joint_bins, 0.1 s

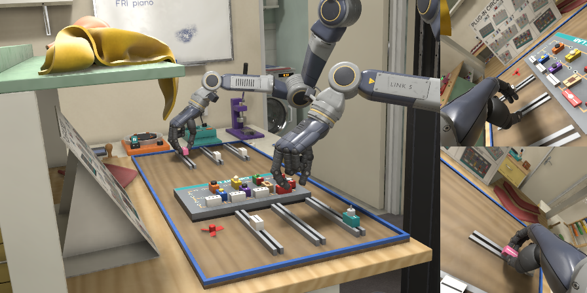R joints 61 35 -50 74 36 -61 -16, 548 -404 56, 0 0 -100, 100 0 0, 13, tips 15 33 124, 24 61 125, 6 61 125, -10 40 62, -21 39 56. L joints 73 41 -101 113 16 -71 42, 451 188 100, 1 0 -100, -100 1 -1, 25, tips 15 -27 124, 23 -67 125, 6 -67 125, -10 -41 64, -22 -39 58. Torso joints 639. Base. Camera 881 1039 424, -29 -92 -24, -95 32 -6

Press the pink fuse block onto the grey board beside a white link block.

124 128 127 133 124 125 136 2 128 128 128 128 128 128 128 128 128 128 128 127 128 128 128 153 137 115 136 136 136 122 67 128 128 128 128 128 128 128 128 128 128 128 128 128 128 128 128 128 128 128
